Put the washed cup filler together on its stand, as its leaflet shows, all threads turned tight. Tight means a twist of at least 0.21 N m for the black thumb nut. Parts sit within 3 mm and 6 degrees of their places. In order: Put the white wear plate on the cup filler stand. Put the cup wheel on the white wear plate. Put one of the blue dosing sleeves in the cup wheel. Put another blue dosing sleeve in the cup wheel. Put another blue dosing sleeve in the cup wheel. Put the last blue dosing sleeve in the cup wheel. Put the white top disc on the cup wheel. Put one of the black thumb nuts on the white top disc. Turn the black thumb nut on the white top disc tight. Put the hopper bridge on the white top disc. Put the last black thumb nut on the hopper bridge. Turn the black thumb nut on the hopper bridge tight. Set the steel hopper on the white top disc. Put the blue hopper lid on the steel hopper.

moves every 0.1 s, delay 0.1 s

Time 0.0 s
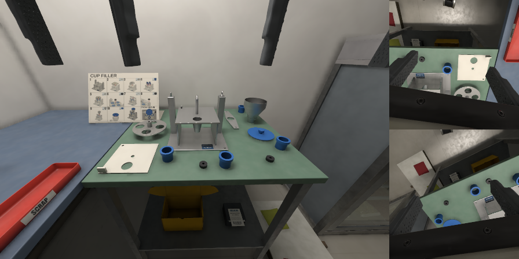C530 R537500292500600500402500519110e582469241 L466500296500600500402500519110e408474265 E511530

hold
B500500496
B500500486
B500500472
R501500500 L501500500 B500500459
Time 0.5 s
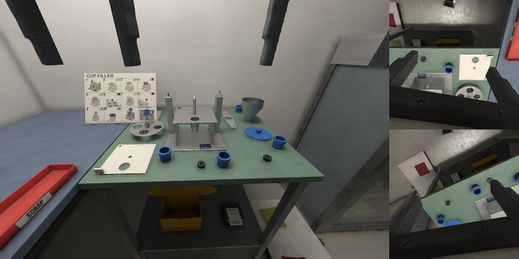C530 R537500292500600500402500519110e582469242 L466500296500600500402500519110e407474264 E511530

B500500447
B500500437
R501500499 L501500500 B500500430
B500500426
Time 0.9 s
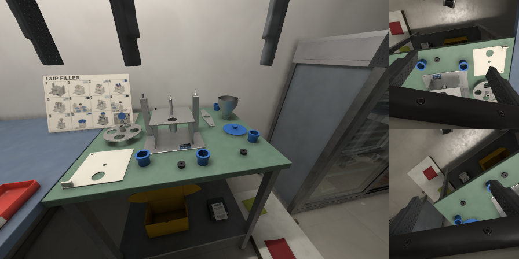C530 R537500292500600500402500519110e582469243 L466500296500600500402500519110e407474262 E511530

B500500425
B500500426
B500500430
B500500437
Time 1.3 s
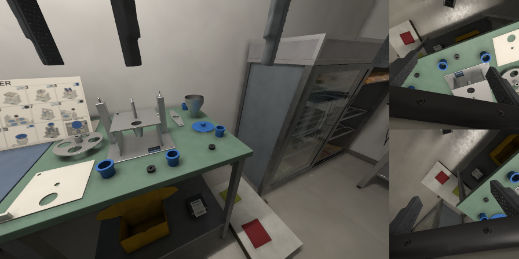C530 R537500292500600500402500519110e582469243 L466500296500600500402500519110e407474262 E511530

B500500447
B500500458
R499500501 L499500500 B500500471
B500500485
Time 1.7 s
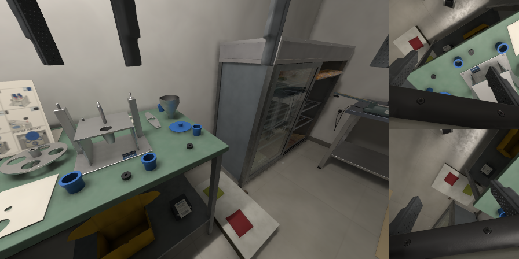C530 R537500292500600500402500519110e582469242 L466500296500600500402500519110e407474264 E511530

B504500496
R499500500 L499500500 B516500500
B531500501
B545500500
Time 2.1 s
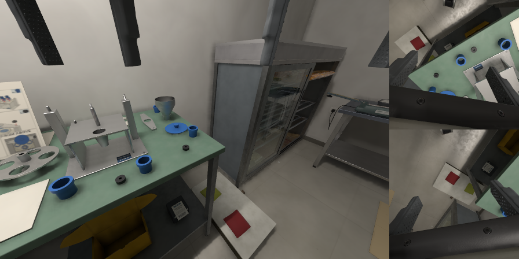C529 R537499292500600501402500519110e582469240 L466499295500600501402500519110e408474264 E511530

B554500500
B558500500
B557500500
B551500500
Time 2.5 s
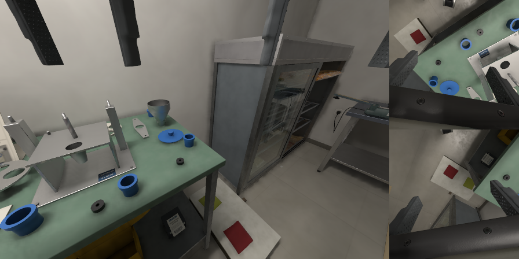C530 R537500292500600500402500519110e582469238 L466500296500600500402500519110e407474261 E511530

B540500500
B526500500
hold
B501500503
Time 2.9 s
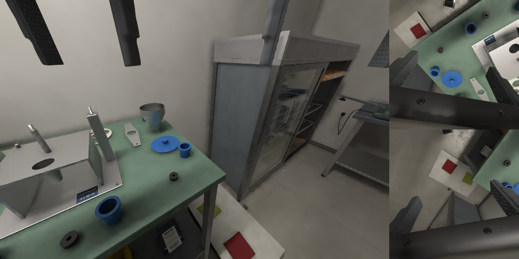C530 R537500292500600500402500519110e582468240 L466500296500600500402500519110e408474263 E511530

B498500508
B499500514
B500500520
B501500527
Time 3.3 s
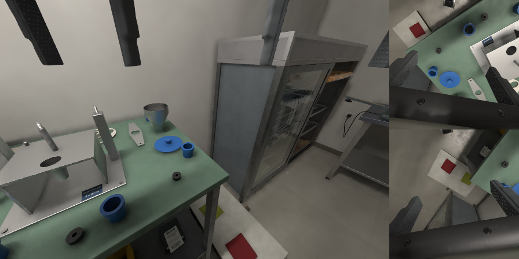C530 R537500292500600500402500519110e583469240 L466500296500600500402500519110e408474265 E511530

L499500500 B501500533
L499500500 B501500538
R499500500 B500500543
B500500549
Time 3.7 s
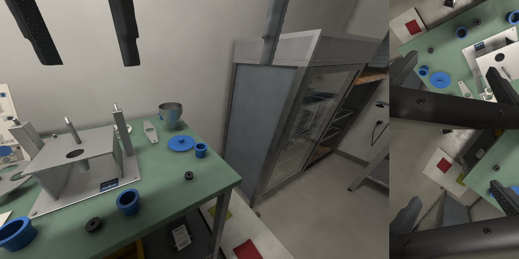C530 R537500292500600500402500519110e583469240 L466500296500600500402500519110e408474266 E511530

B500500554
B500500559
B500500563
B500500567
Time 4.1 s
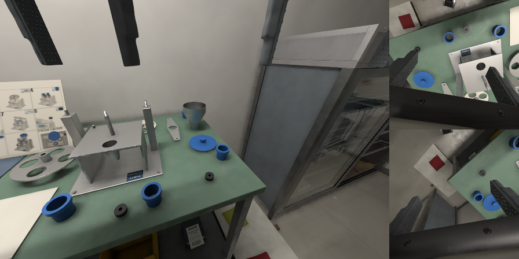C530 R537500292500600500402500519110e583469239 L466500295500600500402500519110e409474267 E511530

B500500570
B500500574
B500500577
L499500500 B500500580
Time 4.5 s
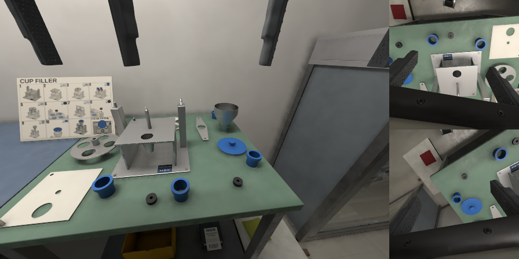C530 R537500292500600500402500519110e583469239 L466500295500600500402500519110e409474267 E511530

B500500582
R499500500 B500500584
B500500585
B500500586
